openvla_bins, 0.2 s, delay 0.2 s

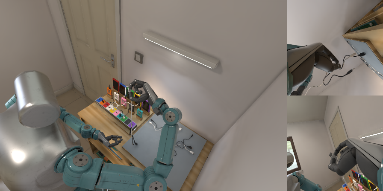R -68 -20 673, -97 1 25, 7 -95 30, 4, tips 20 33 106, 21 58 109, 7 45 63. L -154 284 984, 93 -16 34, -35 -69 63, 0, tips 15 -38 124, 16 -56 125, 6 -44 74. Base. Camera 1843, 9 -70 -71

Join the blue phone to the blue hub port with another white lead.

128 128 128 128 128 128 0 128 127 129 128 128 128 128 128 128 133 133 135 122 119 144 54 128 131 128 128 125 128 128 128 128 128 128 128
